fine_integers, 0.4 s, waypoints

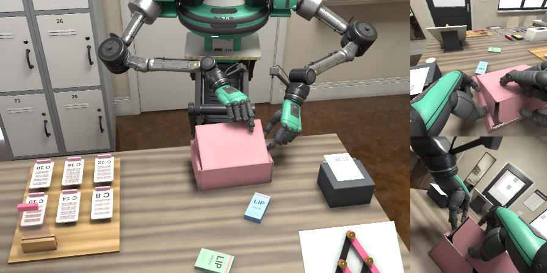R 490 65 126, 44 24 -86, 73 46 50, 34, tips 15 13 124, 15 81 126, 6 44 73, -10 40 66, -22 39 60. L 511 133 93, 12 -57 -81, -98 -19 -1, 24, tips 18 -21 125, 15 -75 126, 6 -44 74, -10 -40 66, -22 -39 60. Base. Camera 1628 -25 937, -80 -2 -60, -3 100 0
48962,6503,12607,13550,24406,6388,3410,1465,1319,12441,1476,8089,12550,608,4368,7317,-997,4011,6599,-2162,3882,5957,51084,13307,9296,20609,-17017,6672,2361,1785,-2053,12479,1508,-7474,12583,605,-4354,7433,-999,-4039,6610,-2158,-3909,5979,0,0,0

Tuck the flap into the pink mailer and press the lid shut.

49042,6365,10797,14086,25159,5648,3295,1564,1431,12440,1478,8108,12551,608,4346,7479,-999,4010,6608,-2116,3893,5930,51137,13287,8275,20703,-17049,6612,2561,685,-1853,12379,1502,-7376,12493,571,-4362,7384,-1001,-4039,6622,-2131,-3920,6009,0,11,4
